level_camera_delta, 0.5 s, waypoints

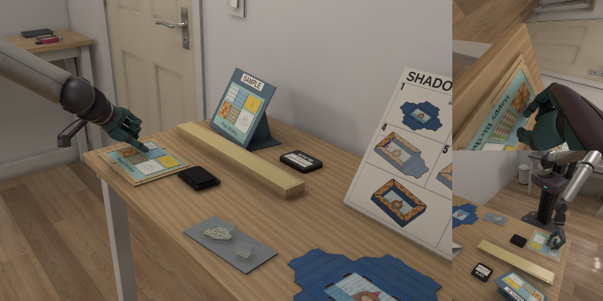R -219 508 1103, 74 67 7, -32 26 91, 9, tips 15 30 124, 15 63 125, 6 44 74, -10 40 66, -21 39 59. Base. Camera 533, -1 43 90, 100 2 0

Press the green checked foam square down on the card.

R490490447499500500501t500500500i500502501m500500500r500500499l500500500 B500500500
